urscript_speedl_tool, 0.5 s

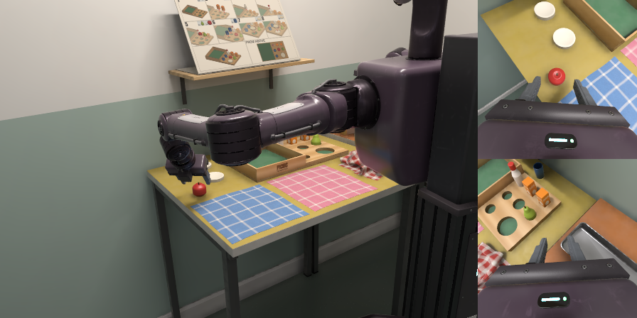R 425 422 1571, -63 76 12, 19 -1 98, 41. L -159 474 1096, 12 77 63, 98 0 -18, 66. Base. Camera 539, -2 35 94, 100 6 0

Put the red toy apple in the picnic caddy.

speedl(in_tool([0.000, 0.000, 0.000, 0.00, 0.00, 0.00]), a=5) # right
rq_move(161) # right
speedl(in_tool([0.000, -0.002, 0.052, -0.01, 0.00, 0.01]), a=5) # left
rq_move(100) # left
set_base([0.000, 0.000, 0.000])
